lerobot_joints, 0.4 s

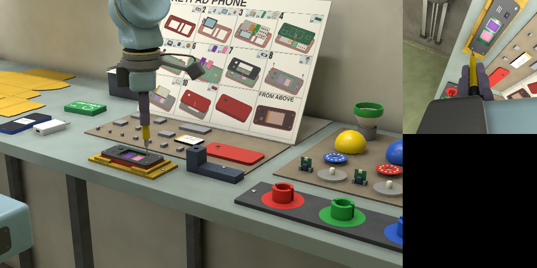R joints 53 22 31 129 -31 40 -146, 393 -170 104, -1 0 -100, 77 64 -1, 12. Torso joints 525. Base. Camera -332 -830 421, 76 56 -34, 59 -81 -2
{"j1.pos": 52.9, "j2.pos": 22.3, "j3.pos": 31.4, "j4.pos": 128.7, "j5.pos": -31.1, "j6.pos": 39.8, "j7.pos": -146.2, "grip.pos": 16, "t1.pos": 525.0, "forward.pos": 0.0, "left.pos": 0.0, "turn_left.pos": 0.0}

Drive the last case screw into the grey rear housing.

{"j1.pos": 54.5, "j2.pos": 22.7, "j3.pos": 33.3, "j4.pos": 128.7, "j5.pos": -32.3, "j6.pos": 40.0, "j7.pos": -152.7, "grip.pos": 0, "t1.pos": 525.0, "forward.pos": 0.0, "left.pos": 0.0, "turn_left.pos": 0.0}
